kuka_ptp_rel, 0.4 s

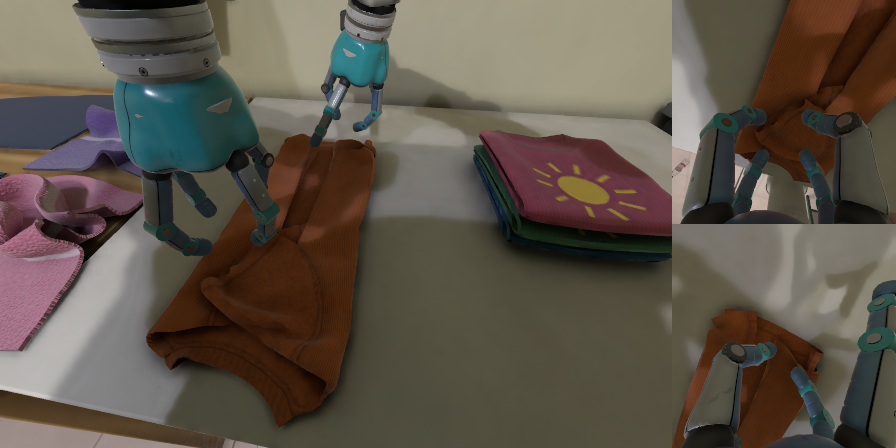R joints 85 3 -77 38 -97 65 -16, 581 57 60, 18 19 -97, -37 -90 -24, 26, tips 0 -20 123, 96 0 108, 0 20 123, -97 0 108. L joints 74 45 -82 129 -105 83 77, 310 136 75, 0 2 -100, 92 -38 0, 53, tips 0 33 123, 33 0 123, 0 -33 123, -33 0 123. Torso joints 410. Base. Head 9 46. Camera 157 12 243, 69 10 -72, 15 -99 0

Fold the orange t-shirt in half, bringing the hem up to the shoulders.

R: PTP_REL {A1 0.60, A2 2.82, A3 -0.68, A4 5.44, A5 -0.31, A6 3.62, A7 15.98}
R: GRIP(26.8)
L: PTP_REL {A1 -0.36, A2 4.63, A3 2.61, A4 -3.15, A5 3.01, A6 -0.27, A7 3.00}
L: GRIP(53.3)
